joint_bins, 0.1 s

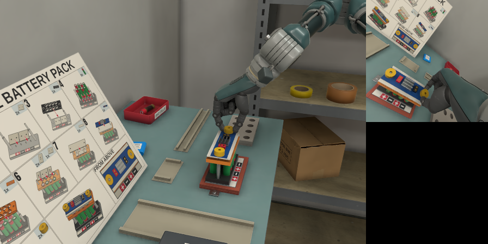R joints 122 59 -122 135 62 -67 82, 454 -148 103, -1 0 -100, 100 1 -1, 8, tips 15 31 124, 16 62 125, 7 45 63, -10 43 56, -22 42 51. Torso joints 628. Base. Camera 289 666 517, 30 -85 -44, -94 -33 0

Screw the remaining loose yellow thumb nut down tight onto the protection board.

128 110 130 121 143 104 170 0 128 128 128 128 128 128 128 128 128 128 128 128 128 128 128 126 128 128 128
